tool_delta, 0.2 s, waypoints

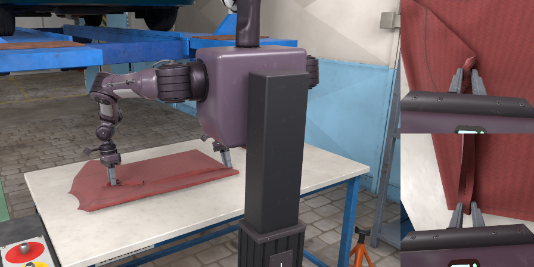R 124 655 1597, 23 90 -37, -47 44 77, 16. L -366 653 1417, 10 98 -17, -51 20 84, 18. Base. Camera 681, 0 30 95, 100 0 0

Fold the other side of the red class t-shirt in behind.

R500500500500500500500 L500500500499500500500
